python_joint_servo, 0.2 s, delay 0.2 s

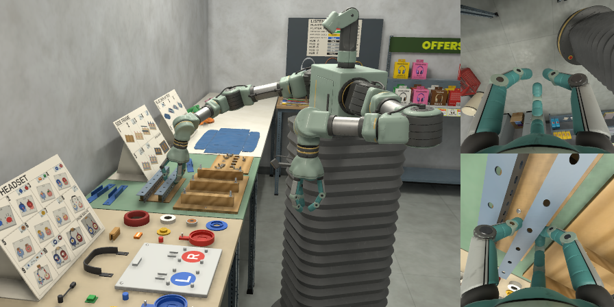R joints 74 34 -94 67 -130 78 37, 627 -280 35, 18 -6 -98, -92 34 -19, 22, tips 0 -35 147, 6 9 147, -6 9 147. L joints 103 87 -109 131 -125 103 -78, 315 410 187, 0 0 -100, 0 -100 0, 21, tips 0 19 146, 16 -9 147, -16 -9 147. Torso joints 434. Base. Camera 769 1544 702, -20 -94 -29, -98 20 1
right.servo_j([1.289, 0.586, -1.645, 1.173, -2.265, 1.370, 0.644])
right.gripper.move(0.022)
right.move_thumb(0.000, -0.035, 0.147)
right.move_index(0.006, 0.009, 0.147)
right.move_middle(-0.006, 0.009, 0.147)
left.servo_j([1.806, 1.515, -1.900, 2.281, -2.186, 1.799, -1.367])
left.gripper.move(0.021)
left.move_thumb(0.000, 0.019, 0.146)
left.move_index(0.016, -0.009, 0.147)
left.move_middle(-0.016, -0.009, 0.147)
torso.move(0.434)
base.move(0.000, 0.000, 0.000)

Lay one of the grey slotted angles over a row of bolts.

right.servo_j([1.325, 0.604, -1.650, 1.214, -2.265, 1.406, 0.647])
right.gripper.move(0.007)
right.move_thumb(0.000, -0.018, 0.141)
right.move_index(-0.011, -0.006, 0.134)
right.move_middle(0.011, -0.006, 0.134)
left.servo_j([1.806, 1.516, -1.900, 2.281, -2.187, 1.799, -1.367])
left.move_thumb(0.000, 0.019, 0.147)
